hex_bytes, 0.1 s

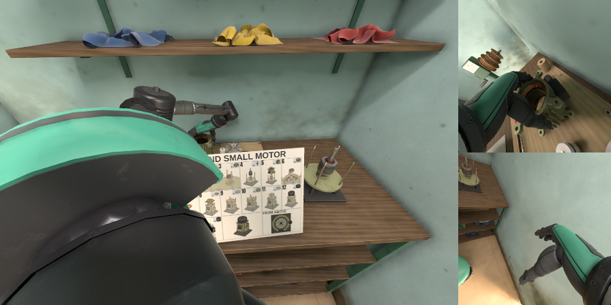R 420 104 -261, 0 100 0, 76 0 66, 96, tips 15 -12 123, 21 106 124, 4 106 125, -13 107 122, -28 104 102. L -132 468 662, -17 98 2, 97 17 -14, 96, tips 21 9 123, 23 -111 121, 2 -109 125, -14 -106 121, -28 -103 103. Base. Head 57 39. Camera 586, 0 63 77, 100 1 0

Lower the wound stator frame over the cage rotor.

8008008008008008000008008008008008008008008008008008008008008008007FE8097D58017FA81711D800800800800800800800800800800800800800800800800800800800800
